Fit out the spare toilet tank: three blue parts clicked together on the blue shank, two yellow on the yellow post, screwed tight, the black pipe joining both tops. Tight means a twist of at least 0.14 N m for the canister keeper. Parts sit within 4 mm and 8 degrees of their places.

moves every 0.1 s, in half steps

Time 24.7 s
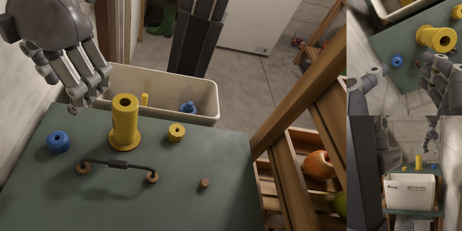C549 R460579325504600499586496449064t500456676i530542678m500543678r470542678e516476398

R449584466499512503500
R466590477499512503500
R481586485499512503500
R491570492499512504500
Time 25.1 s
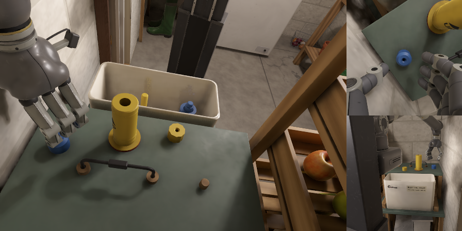C549 R452598320503600499581497441064t500456676i530542678m500543678r470542678e508495393

R499552496499512504500
R502526499499508503500
R503508501
hold
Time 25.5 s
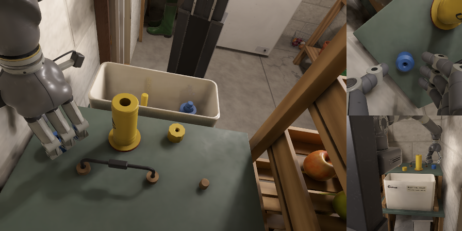C549 R451605319501600499577499436064t500456676i530542678m500543678r470542678e508499391

hold
R499512498
R499524498
R500532500
